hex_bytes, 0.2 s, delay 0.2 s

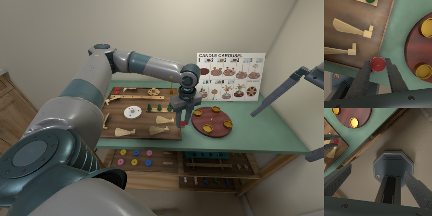R 291 260 193, -25 96 8, 60 22 -77, 128. L 99 497 422, 0 100 0, 93 0 37, 36. Base. Head 40 43. Camera 569, 0 68 73, 100 0 0

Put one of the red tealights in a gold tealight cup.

80080080080080080000086AA2A7DD800800800FFF800800800800800
